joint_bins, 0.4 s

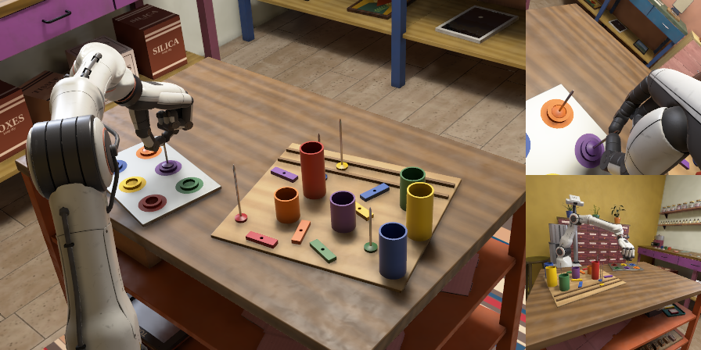R joints -43 21 86 -51 58 46, 614 398 74, 5 0 -100, 100 -2 5, 0, tips 25 56 154, 26 76 156, 9 64 89, -14 61 79, -31 60 72. Torso joints 351. Base. Camera -312 -599 902, 64 51 -57, 57 -82 -10

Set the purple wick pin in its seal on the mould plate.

130 128 128 133 126 126 0 128 128 128 128 128 128 128 128 128 128 128 128 128 128 128 128 128 128 128
